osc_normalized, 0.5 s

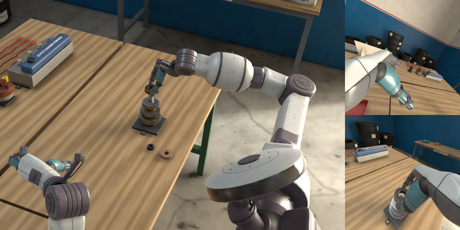R 626 -684 209, 36 15 -92, 40 -92 1, 31, tips 22 23 153, 22 93 155, 9 56 79. L 727 11 395, 20 -82 -53, -98 -13 -15, 119, tips 21 13 152, 30 -130 154, 6 -130 154. Camera 215 795 1293, 16 -76 -62, -96 -26 7

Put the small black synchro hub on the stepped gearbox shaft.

[0.001, -0.012, -0.259, 0.000, 0.000, 0.000, 0.73, 0.011, 0.000, 0.000, 0.000, 0.000, 0.000, 0.000, 0.000, 0.000, 0.000, 0.000, 0.000, 0.000, 0.000, 0.000, -1.00, 0.000, 0.000, 0.000, 0.000, 0.000, 0.000, 0.000, 0.000, 0.000]
